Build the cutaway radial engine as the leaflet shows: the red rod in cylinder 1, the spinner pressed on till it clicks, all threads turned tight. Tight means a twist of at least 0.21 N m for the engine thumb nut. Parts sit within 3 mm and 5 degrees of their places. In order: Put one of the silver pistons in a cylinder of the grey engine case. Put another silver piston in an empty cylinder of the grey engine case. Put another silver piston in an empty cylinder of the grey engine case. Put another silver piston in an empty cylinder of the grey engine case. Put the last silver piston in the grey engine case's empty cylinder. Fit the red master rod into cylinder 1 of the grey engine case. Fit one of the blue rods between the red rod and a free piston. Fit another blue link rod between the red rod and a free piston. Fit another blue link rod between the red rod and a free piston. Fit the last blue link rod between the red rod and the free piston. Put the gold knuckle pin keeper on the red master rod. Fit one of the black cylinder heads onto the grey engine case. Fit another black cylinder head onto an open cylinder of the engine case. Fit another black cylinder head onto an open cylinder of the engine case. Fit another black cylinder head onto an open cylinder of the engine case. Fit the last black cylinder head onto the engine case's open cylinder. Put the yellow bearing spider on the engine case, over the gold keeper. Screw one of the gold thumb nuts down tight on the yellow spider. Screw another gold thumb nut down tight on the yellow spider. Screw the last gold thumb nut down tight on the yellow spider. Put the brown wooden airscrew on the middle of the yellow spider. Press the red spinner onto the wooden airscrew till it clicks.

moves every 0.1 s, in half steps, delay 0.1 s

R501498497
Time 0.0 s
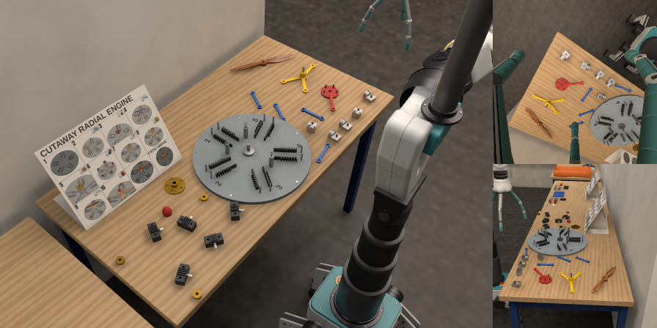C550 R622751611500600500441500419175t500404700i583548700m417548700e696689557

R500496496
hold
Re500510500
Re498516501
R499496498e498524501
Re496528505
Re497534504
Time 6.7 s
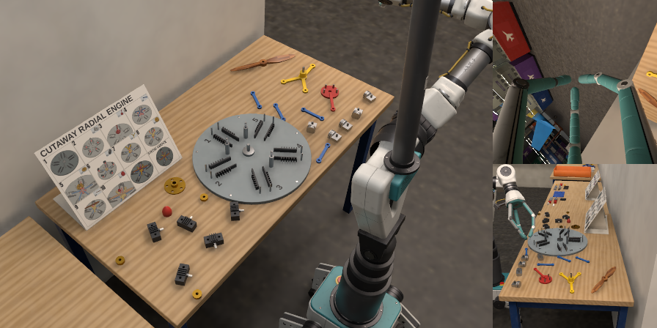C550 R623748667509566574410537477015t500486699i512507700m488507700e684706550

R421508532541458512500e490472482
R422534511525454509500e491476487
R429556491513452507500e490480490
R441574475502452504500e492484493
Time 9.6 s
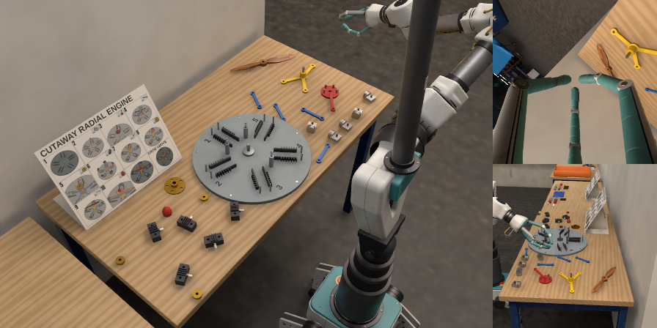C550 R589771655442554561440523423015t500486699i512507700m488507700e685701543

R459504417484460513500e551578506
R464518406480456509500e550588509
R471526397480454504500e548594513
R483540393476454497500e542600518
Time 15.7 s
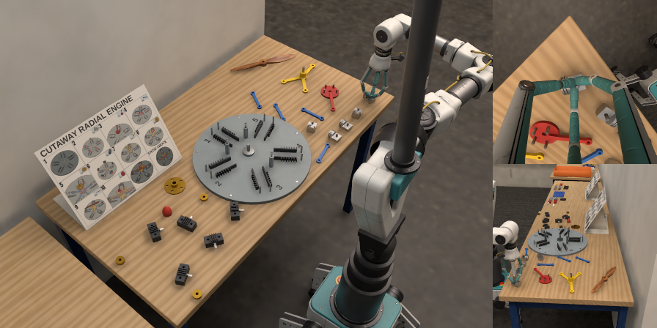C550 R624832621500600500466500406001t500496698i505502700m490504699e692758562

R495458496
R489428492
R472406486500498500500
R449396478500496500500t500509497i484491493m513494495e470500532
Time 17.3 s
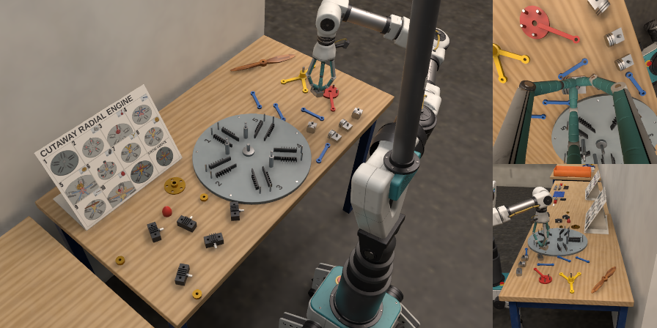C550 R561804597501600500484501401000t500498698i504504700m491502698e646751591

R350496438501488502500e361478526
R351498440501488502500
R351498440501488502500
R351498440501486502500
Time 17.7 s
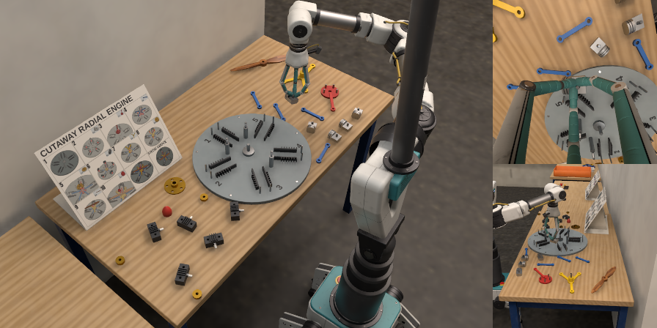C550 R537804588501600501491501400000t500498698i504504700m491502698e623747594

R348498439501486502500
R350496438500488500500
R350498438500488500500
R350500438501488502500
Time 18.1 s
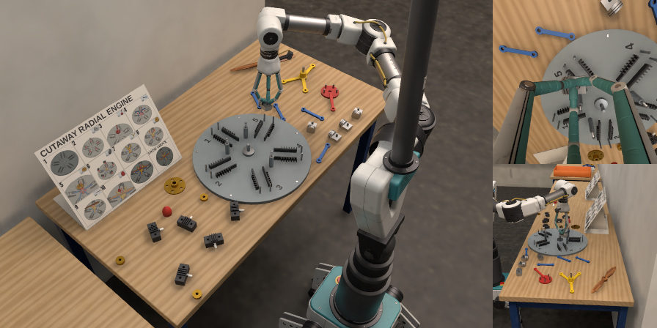C550 R512804579502600501498501400000t500498698i504504700m491502698e598746592

R354508441501488502500
R359522442501488502500
R374546448501490502500
R395576457501492502500
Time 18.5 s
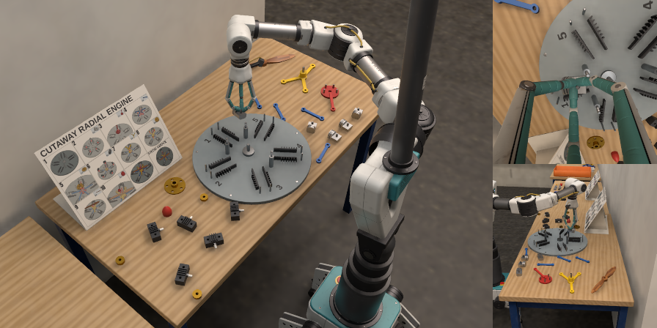C550 R489807570502600501505501400000t500498698i504504700m491502698e575746584

R425590468501494502500
R457588480
R481566490
hold
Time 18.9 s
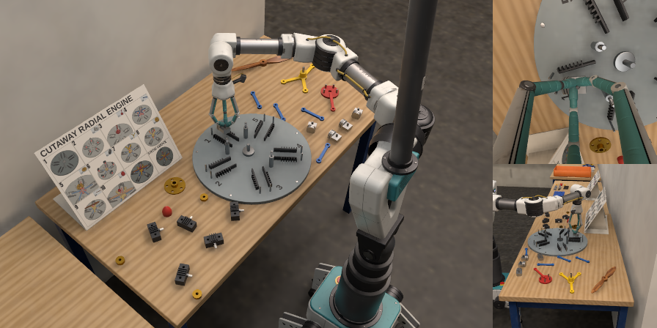C550 R480821566502600501507501400000t500498698i504504700m491502698e567753579

hold
R501500497501500502500
hold
hold
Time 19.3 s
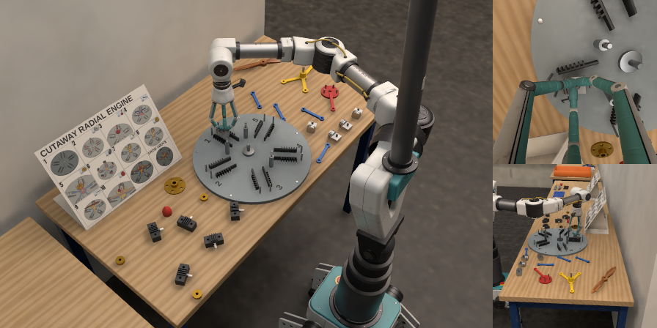C550 R479823566501600501508501400000t500498698i504504700m491502698e567754580

R501498497506496499500
R500496496510490497500
R499496494518484495500e482480487
R499496494522480495500
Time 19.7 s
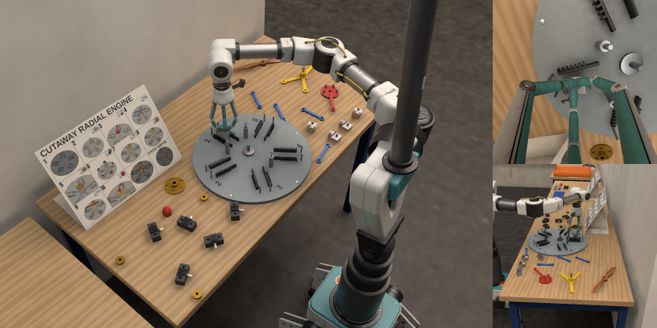C550 R479823566502600505512505401000t500498698i504504700m491502698e566753579

R499498494527478495500
R499498494527478495500
R499496494522482495500
R502498495517488498500
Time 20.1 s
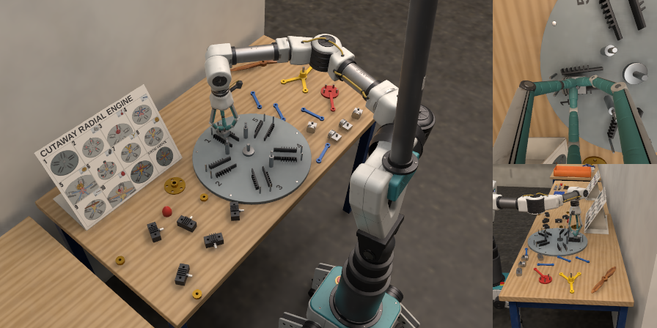C550 R479824567504598520524518405000t500498698i504504700m491502698e563749576

hold
R501498497504496500500
hold
hold
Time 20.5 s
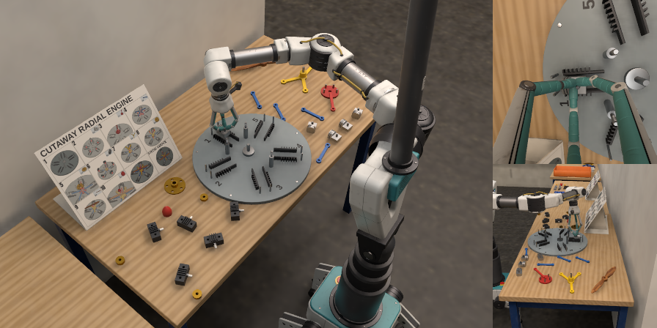C550 R479823567503597524526522406000t500498698i504504700m491502698e562748576

R501496497
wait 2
R501500497502500499500
R503506496504498498500
R503518496
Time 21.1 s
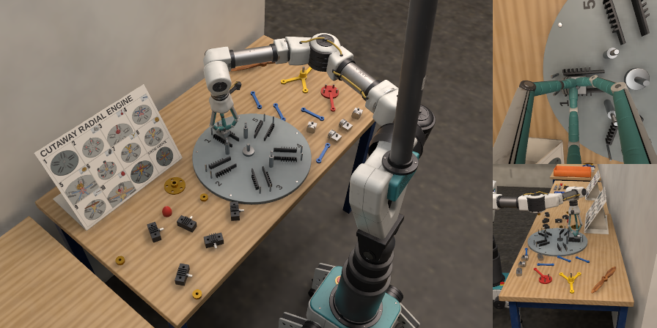C550 R479823567504597524527522406000t500498698i504504700m491502698e562748576

R503530496
R501528497
R500520496m515494494
Rt500504498i488491494m511497496
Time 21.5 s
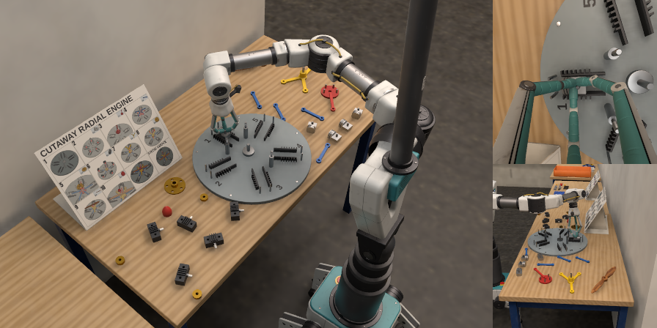C550 R480827567504597525528523407000t500498698i504504700m491502698e561750576

Rt500494500i500499497m502502499
R501500497t500487501i509504499m496506501
Rt500488502i509505500m495507502
Rt500487503m495508502
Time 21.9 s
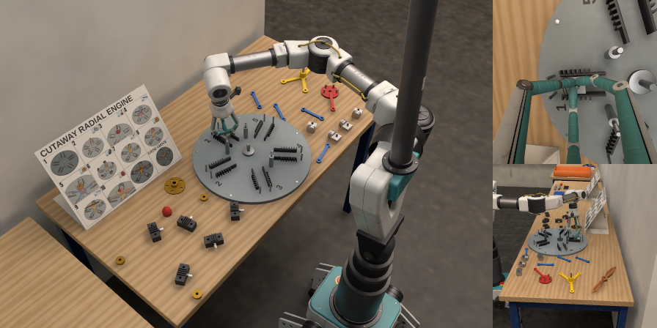C550 R479829567504597525528523407006t500493697i509506699m489502698e561750576

Rt500489503m498507501
Rt500496501i501500500m499504500
Rt500501500
Rt500503500m499503501
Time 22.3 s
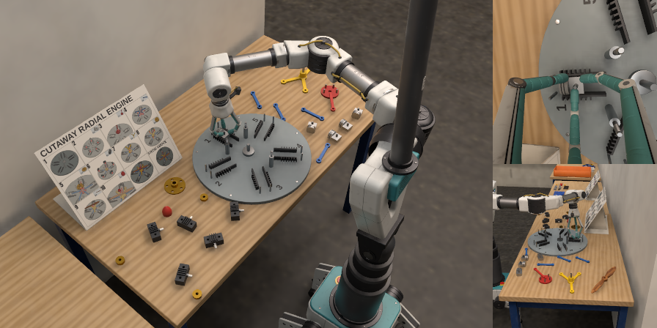C550 R479829567504597525528523407021t500482700i514508700m486509699e561750576

Rt500503499
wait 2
R499498498496510502500
R499498498490520503500
R498498501482530505500
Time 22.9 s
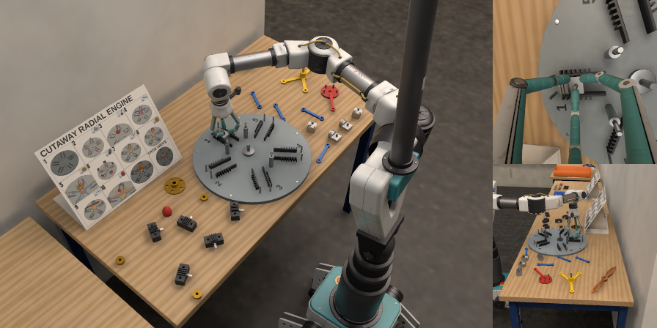C550 R479829567504597523524522405019t500484699i514508700m486509700e561751576

R500498500476536506500
R498498501475540509500m499501500
R500498500475542509500m499500500
R500498500478540510500m500498500
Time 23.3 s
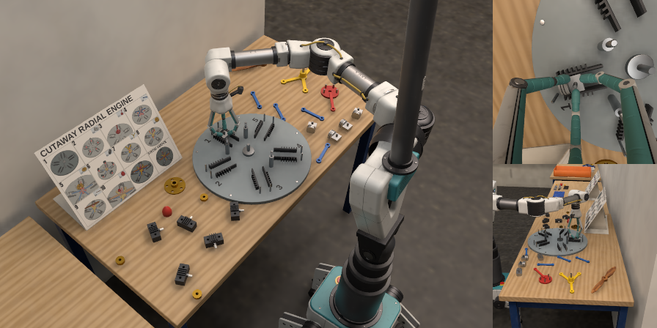C550 R479829566504599511506511401020t500484699i514508700m485511700e563753577

R500496500481534511500m501498500
R502496499486524508500
R501498497
hold
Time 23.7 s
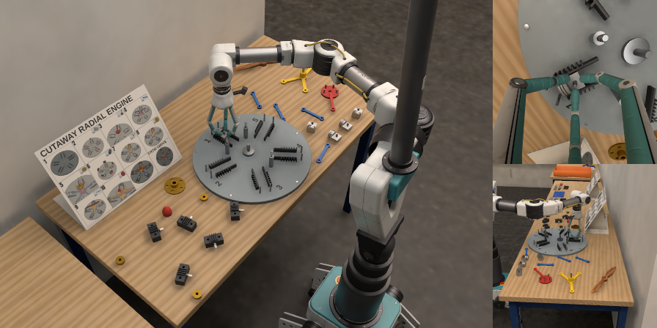C550 R479829566500600500487500401019t500484699i514508700m486509700e567756580

Rt500502500i497499500m503498500
Rt500504500i496498500m505497500
Rt500504500i496498500m505497500
Rt500504500i496497500m505497500
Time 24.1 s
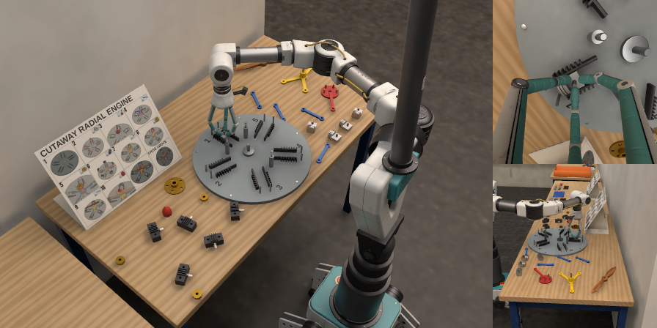C550 R479829566500600500486500401012t500487699i511507700m490506700e567756580

Rt500504500i496497500m505497500
Rt500504500i496497500m501499499
Rt500501500i495498500
Rt500503499i495498498m506496497
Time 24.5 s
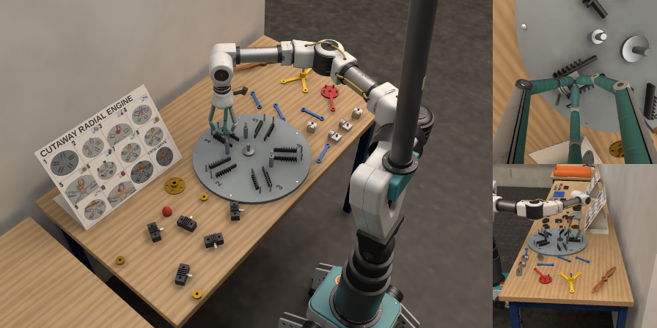C550 R479829566500600500487500401005t500491700i507504700m491505700e567756580

Rt500507497i490494495m513492495
Rt500510496i489493494m516491494
hold
Rt500509497m514492495
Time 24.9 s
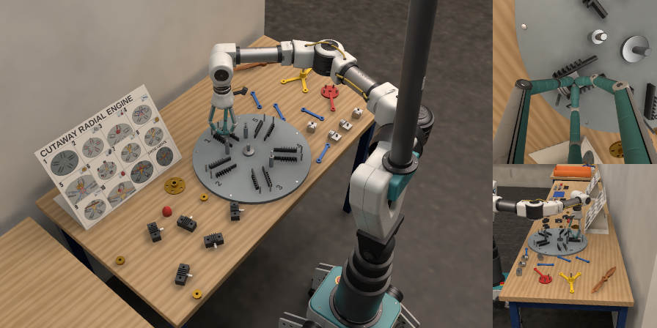C550 R479829566500600500487500401003t500492699i506503699m493505699e567756580

Rm513491495
hold
hold
R503496496
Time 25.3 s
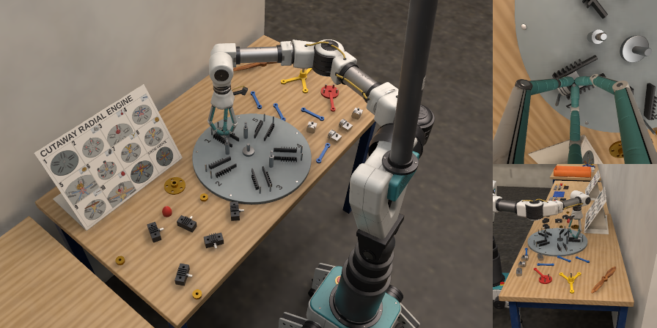C550 R479829566500600500487500401003t500491699i506503699m493505700e567756580

R504496495503502501500
R505496493503504501500
R505498493
R503498494500504500500
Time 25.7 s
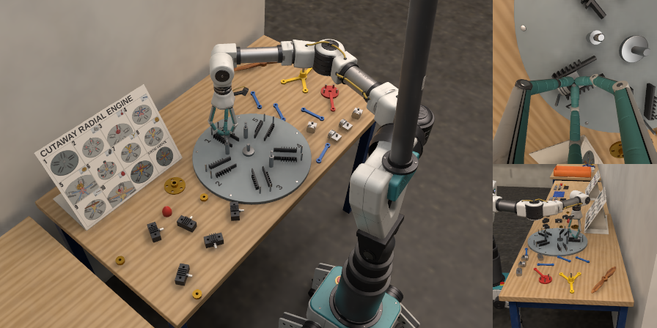C550 R479829565500600501485501401003t500491699i506503699m493504700e567756580

Rt500507498i492496497m510493496
Rt500502499i497499499m503498499
Rt500499500i501500500m499500500
Rt500499500i501501500m499501500
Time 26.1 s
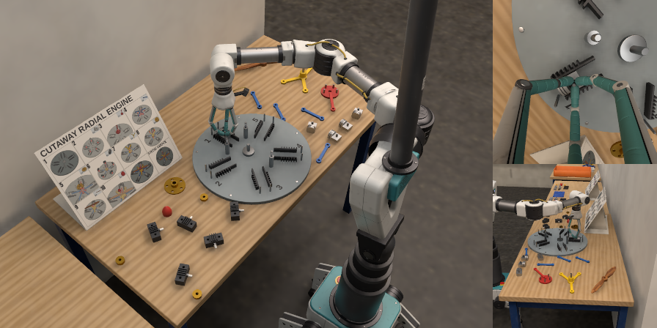C550 R479829565500600500484500401005t500490699i507504699m492505700e568756580

Rt500498500i501501500m498501500
Rt500498500i502501500m498501500
Rt500495500i506503500m495503500
hold
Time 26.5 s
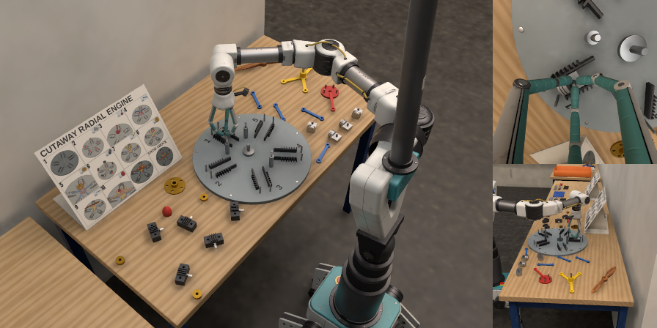C550 R479829565500600500484500401011t500487699i510505699m489507700e568756580

Ri504503500
hold
Rm500500499
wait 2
R501480497t500501499i498498499m502498499
R504458498t500506498i492495497m508495497
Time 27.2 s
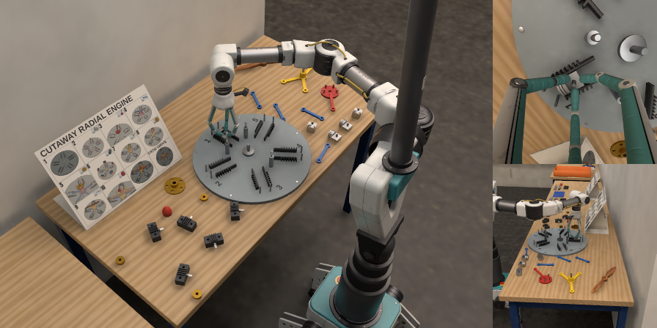C550 R479829565500600500484500401018t500484699i513508699m486508699e567756580

R519424501t500501500i499499500m501499500
R541400507500502500500t500504499i495497498m505497498
R573396517500504500500t500498502i504502502m496502502
R603410526500508500500
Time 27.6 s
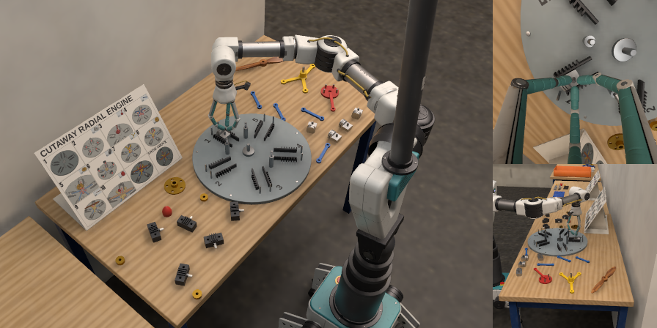C550 R481820566500600500484500401010t500487698i509505698m490505698e570752581

R631440535499510498500
R650464541499510498500
R660482542499510498500
R664492542499512498500
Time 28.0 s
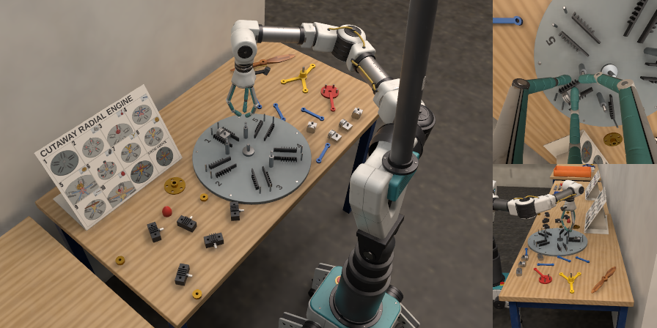C550 R503808572499600500479500402015t500486700i512507700m488507699e593748591

R664496542499512498500e661508528
R664498542499512498500e666504516
R663496543499512498500
R663498541499510498500
